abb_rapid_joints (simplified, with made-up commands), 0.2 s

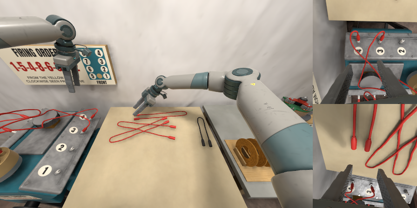R joints 94 14 -108 80 131 -41 127, 644 137 91, -9 67 -73, -99 -13 1, 56. L joints 124 47 -117 88 102 -101 -45, 624 428 282, -4 26 -96, -99 -17 0, 56. Torso joints 659. Base. Head 0 40. Camera 142 2 574, 76 0 -65, 0 -100 0
T_ROB_R: MoveAbsJ [94.0,14.4,-108.1,80.2,131.2,-41.5,127.2], v10, fine, tool0;
T_ROB_R: g_MoveTo 56.2;
T_ROB_L: MoveAbsJ [124.5,46.7,-117.1,88.0,101.8,-100.9,-45.4], v10, fine, tool0;
T_ROB_L: g_MoveTo 56.2;
Set_torso [659.3];
Set_base [0.0,0.0,0.0];
Set_head [-0.1,40.1];

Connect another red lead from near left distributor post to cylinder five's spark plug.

T_ROB_R: MoveAbsJ [90.9,15.0,-107.4,79.8,131.1,-39.5,124.8], v100, fine, tool0;
T_ROB_L: MoveAbsJ [124.1,46.5,-117.6,88.0,100.3,-100.9,-47.7], v30, fine, tool0;
Set_torso [660.6];
Set_base [-0.1,0.1,0.0];
Set_head [0.0,40.0];
